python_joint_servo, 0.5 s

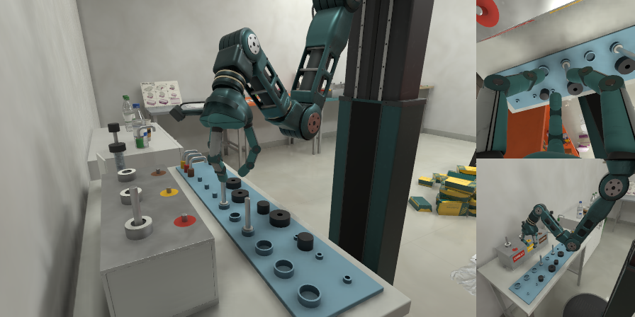R joints -15 18 120 16 -101 163, 463 134 182, 0 -1 -100, -75 -66 0, 35, tips 0 -25 152, 22 13 152, -22 13 152. Torso joints 698. Base. Camera 660 612 376, -40 -86 -31, -90 43 -4
arm.servo_j([-0.266, 0.321, 2.096, 0.283, -1.762, 2.837])
arm.gripper.move(0.035)
arm.move_thumb(0.000, -0.025, 0.152)
arm.move_index(0.022, 0.013, 0.152)
arm.move_middle(-0.022, 0.013, 0.152)
torso.move(0.698)
base.move(0.000, 0.000, 0.000)

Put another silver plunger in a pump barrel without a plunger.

arm.servo_j([-0.261, 0.104, 2.182, 0.261, -1.630, 2.825])
arm.move_index(0.022, 0.012, 0.152)
arm.move_middle(-0.022, 0.012, 0.152)
